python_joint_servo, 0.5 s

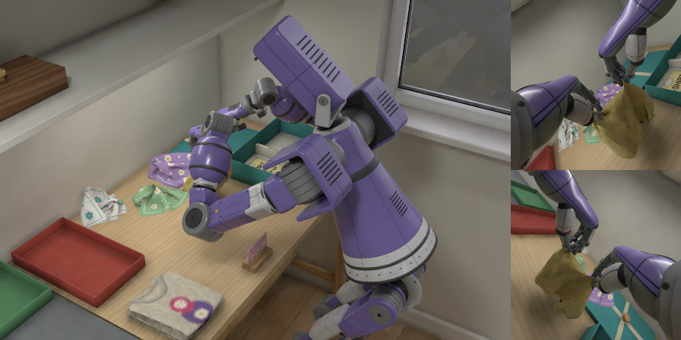R joints 70 39 -32 124 47 -85 26, 514 -106 233, 16 9 -98, 87 46 18, 0, tips 15 52 121, 21 63 125, 4 53 123, -12 55 121. L joints 77 20 -44 118 31 -93 35, 522 -4 233, 16 -8 -98, -89 42 -18, 0, tips 17 -44 124, 23 -57 125, 5 -54 126, -13 -50 122. Torso joints 424. Base. Camera -514 1322 1281, 45 -70 -55, -85 -53 0
right.servo_j([1.229, 0.681, -0.565, 2.168, 0.814, -1.480, 0.455])
right.gripper.move(0.000)
right.move_thumb(0.015, 0.052, 0.121)
right.move_index(0.021, 0.063, 0.125)
right.move_middle(0.004, 0.053, 0.123)
right.move_ring(-0.012, 0.055, 0.121)
left.servo_j([1.342, 0.349, -0.764, 2.062, 0.539, -1.621, 0.605])
left.gripper.move(0.000)
left.move_thumb(0.017, -0.044, 0.124)
left.move_index(0.023, -0.057, 0.125)
left.move_middle(0.005, -0.054, 0.126)
left.move_ring(-0.013, -0.050, 0.122)
torso.move(0.424)
base.move(0.000, 0.000, 0.000)

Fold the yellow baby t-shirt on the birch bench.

right.servo_j([1.260, 0.781, -0.429, 2.169, 0.975, -1.470, 0.383])
right.move_thumb(0.019, 0.074, 0.108)
right.move_index(0.020, 0.044, 0.118)
right.move_middle(0.005, 0.049, 0.121)
left.servo_j([1.465, 0.213, -0.791, 2.011, 0.495, -1.705, 0.655])
left.move_thumb(0.019, -0.074, 0.107)
left.move_index(0.020, -0.039, 0.117)
left.move_middle(0.005, -0.043, 0.120)
left.move_ring(-0.013, -0.050, 0.121)
